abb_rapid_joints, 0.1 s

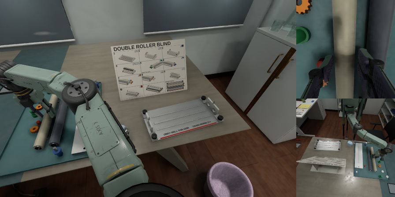R joints -28 93 -95 46 -87 92 59, 665 519 800, 2 -6 -100, 26 -96 7, 43. Torso joints 611. Base. Head 2 45. Camera 237 2 1343, 71 2 -70, 3 -100 0
MoveAbsJ [-27.8,93.4,-94.5,46.4,-86.5,92.3,59.1], vmax, fine, tool0;
g_MoveTo 42.8;
Set_torso [611.0];
Set_base [0.0,0.0,0.0];
Set_head [1.8,44.7];

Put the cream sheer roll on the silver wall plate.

MoveAbsJ [-27.7,92.3,-95.0,46.8,-86.9,91.1,59.3], vmax, fine, tool0;
Set_base [0.1,0.0,0.0];
Set_head [1.9,44.8];
